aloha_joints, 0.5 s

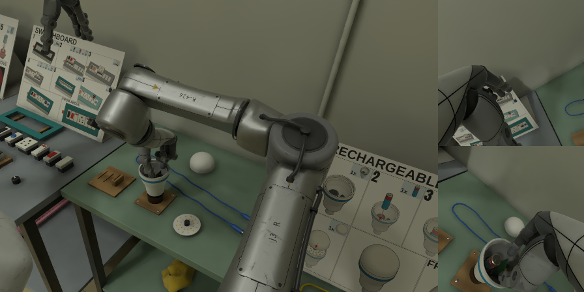R joints 104 28 -74 94 -109 95 -89, 561 83 116, -2 -5 -100, 99 -12 -2, 16, tips 15 27 134, 17 73 136, 7 47 77, -11 44 68. L joints 95 79 -46 106 90 -99 50, 599 331 376, 0 0 -100, -100 0 0, 104, tips 9 10 133, 25 -112 135, 6 -113 135, -11 -113 131. Torso joints 526. Base. Camera 34 -251 651, 76 26 -59, 37 -92 8
[1.665, 1.381, -0.810, 1.856, 1.572, -1.721, 0.872, 1.00, 0.009, 0.010, 0.133, 0.025, -0.112, 0.135, 0.006, -0.113, 0.135, -0.011, -0.113, 0.131, 1.819, 0.494, -1.284, 1.636, -1.909, 1.658, -1.551, 0.16, 0.015, 0.027, 0.134, 0.017, 0.073, 0.136, 0.007, 0.047, 0.077, -0.011, 0.044, 0.068, 0.526, 0.000, 0.000, 0.000]

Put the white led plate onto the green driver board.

[1.666, 1.380, -0.810, 1.856, 1.572, -1.722, 0.874, 1.00, 0.009, 0.010, 0.133, 0.025, -0.112, 0.135, 0.006, -0.113, 0.135, -0.011, -0.113, 0.131, 1.850, 0.545, -1.253, 1.660, -1.864, 1.681, -1.583, 0.15, 0.015, 0.028, 0.134, 0.016, 0.073, 0.136, 0.007, 0.047, 0.078, -0.011, 0.044, 0.069, 0.526, 0.000, 0.000, 0.000]
